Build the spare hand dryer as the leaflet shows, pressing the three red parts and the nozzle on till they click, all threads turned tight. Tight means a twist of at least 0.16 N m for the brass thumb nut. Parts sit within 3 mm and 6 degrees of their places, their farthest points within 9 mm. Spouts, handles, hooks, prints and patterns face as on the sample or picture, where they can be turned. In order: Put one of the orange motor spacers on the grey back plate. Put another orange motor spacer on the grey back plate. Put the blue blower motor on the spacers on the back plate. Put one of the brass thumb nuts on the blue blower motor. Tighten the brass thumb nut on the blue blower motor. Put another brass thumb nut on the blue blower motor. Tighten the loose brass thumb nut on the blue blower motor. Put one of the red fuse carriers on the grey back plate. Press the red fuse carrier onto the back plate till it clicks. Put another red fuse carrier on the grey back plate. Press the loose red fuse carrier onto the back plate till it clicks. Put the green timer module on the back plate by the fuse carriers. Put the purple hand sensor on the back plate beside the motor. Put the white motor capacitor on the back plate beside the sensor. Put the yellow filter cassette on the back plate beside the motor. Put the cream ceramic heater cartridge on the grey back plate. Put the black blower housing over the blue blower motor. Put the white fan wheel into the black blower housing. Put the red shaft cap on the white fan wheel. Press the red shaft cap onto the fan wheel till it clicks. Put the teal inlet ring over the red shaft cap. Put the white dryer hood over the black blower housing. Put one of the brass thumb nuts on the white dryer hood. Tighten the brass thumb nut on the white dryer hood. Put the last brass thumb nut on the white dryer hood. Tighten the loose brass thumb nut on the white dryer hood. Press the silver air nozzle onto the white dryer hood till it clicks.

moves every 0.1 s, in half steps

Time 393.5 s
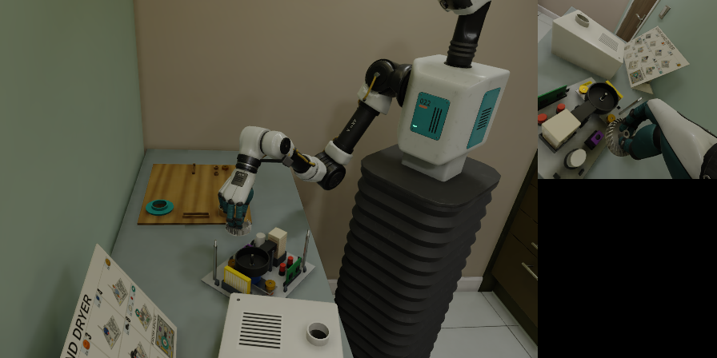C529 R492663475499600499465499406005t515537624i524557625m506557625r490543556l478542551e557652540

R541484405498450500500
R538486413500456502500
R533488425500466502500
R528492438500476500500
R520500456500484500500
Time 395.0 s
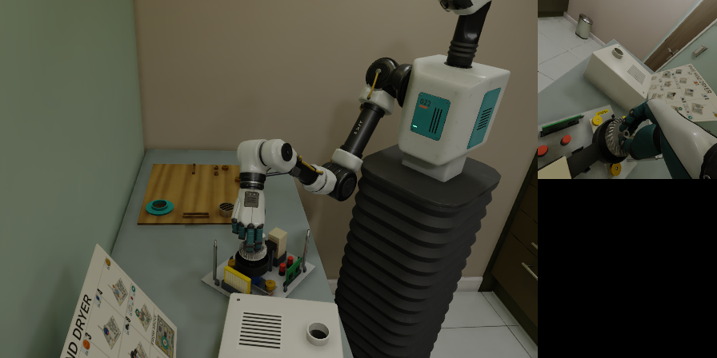C529 R501662453499600498499498400005t515537624i524557625m506557625r490543556l478542551e560648515

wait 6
R502500500
R502504500498500504500
R504508500
R504508500
R502506500
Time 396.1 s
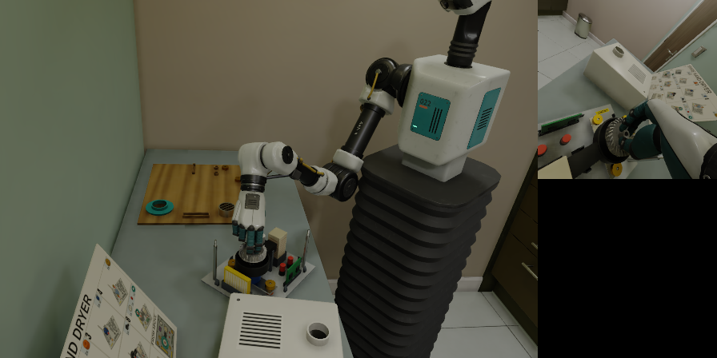C529 R501664453497600497499497400005t515537624i524557625m506557625r490543556l478542551e561649516

R502508500
R502508498
R504508498
R504506500
R504508500
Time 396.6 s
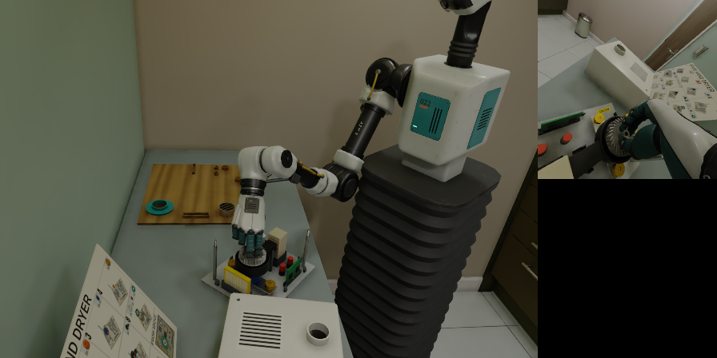C529 R501667453497600497499497400005t515537624i524557625m506557625r490543556l478542551e562649516

R502508500
R502508500i499495498m499493496
R502506500
R502508498
R502508498
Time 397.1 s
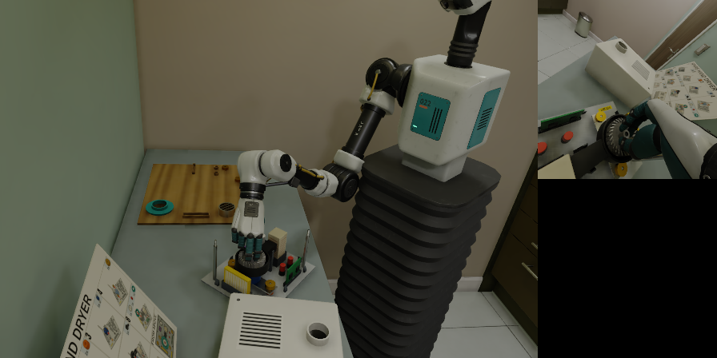C529 R501670453497600497499497400005t515537624i524557625m505557624r490543556l478542551e563650517

R502508498
R502506500t500508498i499497500m501496499
R502506500
R502506500i499496499
hold
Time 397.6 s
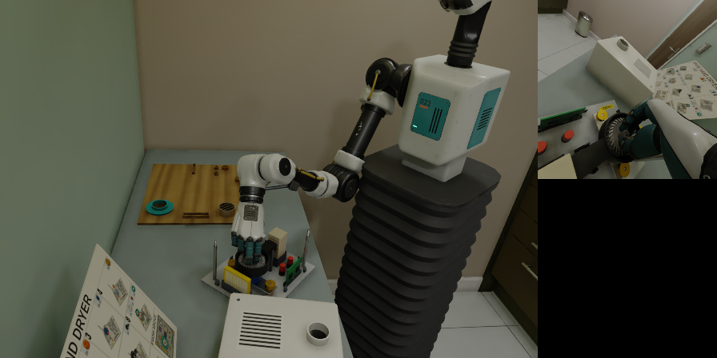C529 R501672453497600497499497400006t515536625i524558625m507557625r490543556l478542551e563650518

hold
R504500500t500507498i499497499m499496498
Rt500502499i500499499m500499499
Rt500499500i500501500m500501500
R502494500t500497500i500503500m501503500
R502474500t500495500i500505500m500505500
R501452508t500493500i500507500m500507500r500499504l501498503
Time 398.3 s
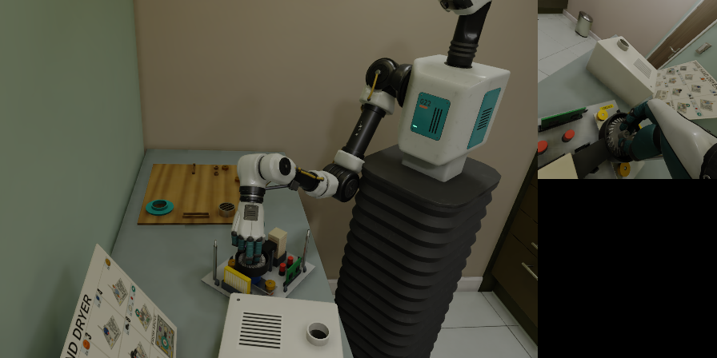C529 R501671453497600497499497400012t515533625i524561625m507561625r490543556l478542551e563650517

R499444534500492500500t500495500i500505500m500505500r500499503l501497504
R496456566500482500500t500498500i500502500m500502500r500498507l500499504
R491480598500472500500r500499504l501498503
R492504614500466500500i500499500l501498503
R491520622502460498500r500500502l501499503
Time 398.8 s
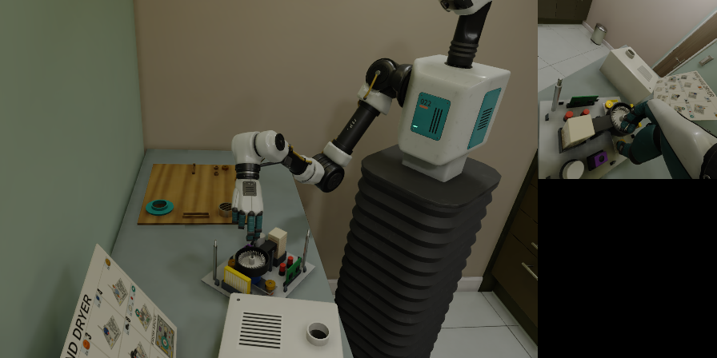C529 R499664470497600497515497401021t515529625i524565625m507565625r490541562l479539556e553650536

R491522618502454498500r500500502
R490520616502452498500r500500502
R492520616502450498500r500500502l500500501
R491522618502450498500l500500501
R491522618502448498500l500500501
